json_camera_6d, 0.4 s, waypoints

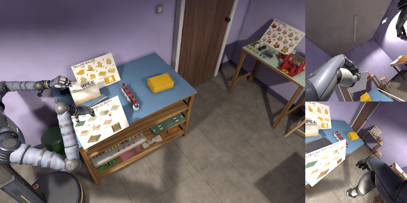R -438 106 1408, 0 67 74, 66 -56 50, 80, tips 15 -1 125, 21 95 126, 4 94 125, -13 95 122, -28 95 107. L -622 -118 1629, 88 27 39, -47 62 63, 0, tips 15 -40 123, 21 -51 125, 5 -52 124, -12 -49 121, -28 -49 109. Base. Camera 2397, 0 -67 -74
{"right": {"position": [-0.438, 0.106, 1.408], "rotation": [-0.750, -0.488, 0.446, 0.661, -0.556, 0.504], "gripper": 0.080, "thumb": [0.015, -0.001, 0.125], "index": [0.021, 0.095, 0.126], "middle": [0.004, 0.094, 0.125], "ring": [-0.013, 0.095, 0.122], "little": [-0.028, 0.095, 0.107]}, "left": {"position": [-0.622, -0.118, 1.629], "rotation": [0.072, 0.738, -0.671, -0.470, 0.619, 0.629], "gripper": 0.000, "thumb": [0.015, -0.040, 0.123], "index": [0.021, -0.051, 0.125], "middle": [0.005, -0.052, 0.124], "ring": [-0.012, -0.049, 0.121], "little": [-0.028, -0.049, 0.109]}, "base": [0.000, 0.000, 0.000]}

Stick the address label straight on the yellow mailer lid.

{"right": {"position": [-0.439, 0.106, 1.407], "rotation": [-0.750, -0.488, 0.447, 0.661, -0.556, 0.503], "gripper": 0.080, "thumb": [0.015, -0.001, 0.125], "index": [0.021, 0.095, 0.126], "middle": [0.004, 0.094, 0.125], "ring": [-0.013, 0.095, 0.122], "little": [-0.028, 0.095, 0.107]}, "left": {"position": [-0.622, -0.118, 1.628], "rotation": [0.072, 0.738, -0.671, -0.469, 0.619, 0.630], "gripper": 0.000, "thumb": [0.018, -0.050, 0.120], "index": [0.021, -0.044, 0.122], "middle": [0.005, -0.049, 0.123], "ring": [-0.012, -0.049, 0.121], "little": [-0.028, -0.049, 0.109]}, "base": [-0.036, 0.004, -0.242]}
